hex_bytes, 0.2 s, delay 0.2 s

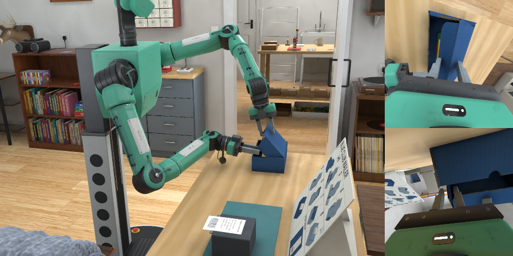R 249 641 1549, 95 14 -29, 29 -2 96, 24. L 305 590 1629, 22 97 -6, 94 -23 -27, 40. Base. Camera 1563, -1 32 95, 100 4 0

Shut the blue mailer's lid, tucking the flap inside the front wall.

7E17267DB800800800C818037928516668087FFB14800800800
